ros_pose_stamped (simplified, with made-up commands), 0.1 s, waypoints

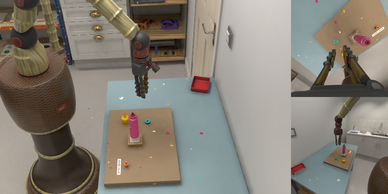R 590 230 261, 0 0 -100, 10 -100 0, 25. Base. Camera 1429 -667 1275, -52 56 -65, 76 65 -4
pose: {position: {x: 0.5898, y: 0.2296, z: 0.2614}, orientation: {x: 0.999, y: 0.050, z: 0.000, w: 0.001}}
gripper: {position: 0.0254}
base: {forward: 0.0000, left: 0.0000, turn_left: 0.000}

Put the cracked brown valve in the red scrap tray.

pose: {position: {x: 0.6120, y: 0.1331, z: 0.2664}, orientation: {x: 1.000, y: -0.030, z: -0.002, w: 0.002}}
base: {forward: -0.0001, left: 0.0003, turn_left: 0.000}
